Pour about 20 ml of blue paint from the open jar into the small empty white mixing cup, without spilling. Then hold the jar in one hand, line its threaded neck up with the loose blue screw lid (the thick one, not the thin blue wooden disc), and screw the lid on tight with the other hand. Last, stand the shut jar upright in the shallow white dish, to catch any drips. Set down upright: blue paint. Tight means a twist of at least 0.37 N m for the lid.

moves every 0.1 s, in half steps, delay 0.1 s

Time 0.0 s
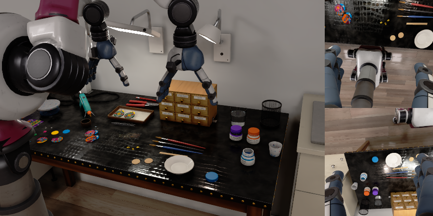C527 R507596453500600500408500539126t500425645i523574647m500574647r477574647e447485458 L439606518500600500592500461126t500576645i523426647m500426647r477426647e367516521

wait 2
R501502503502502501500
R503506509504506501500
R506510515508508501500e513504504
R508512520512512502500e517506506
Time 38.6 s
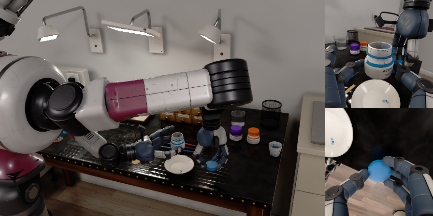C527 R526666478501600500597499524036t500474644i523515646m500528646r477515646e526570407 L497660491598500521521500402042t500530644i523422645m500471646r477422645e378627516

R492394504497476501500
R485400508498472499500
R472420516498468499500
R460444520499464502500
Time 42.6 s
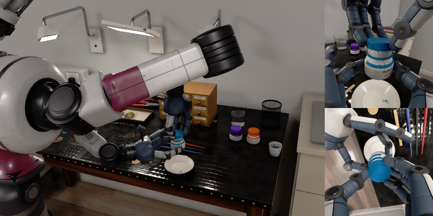C527 R498647492500600500552500585036t500474644i523515646m500528646r477515646e523556424 L497660491598500521521500402042t500530644i523422645m500471646r477422645e378627516

R498496499
R498496499
hold
L500500500
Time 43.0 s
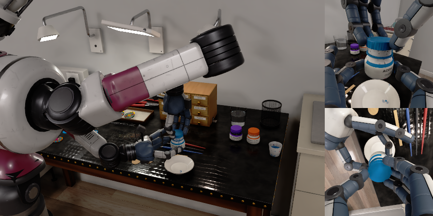C527 R498647492500600500552500585036t500474644i523515646m500528646r477515646e522556423 L497660491598500521521500402042t500530644i523422645m500471646r477422645e378627516

hold
hold
hold
hold
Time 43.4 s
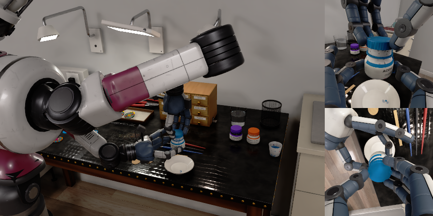C527 R498647492500600500552500585036t500474644i523515646m500528646r477515646e522556423 L497660491598500521521500402042t500530644i523422645m500471646r477422645e378627516

hold
hold
hold
R500502500
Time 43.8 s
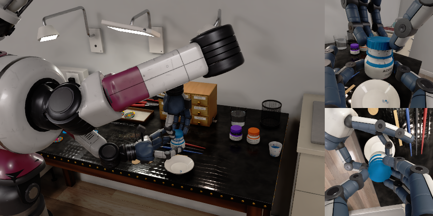C527 R498647492500600500552500585036t500474644i523515646m500528646r477515646e522556423 L497660491598500521521500402042t500530644i523422645m500471646r477422645e378627516

hold
R500504500
R500504500
R500504500
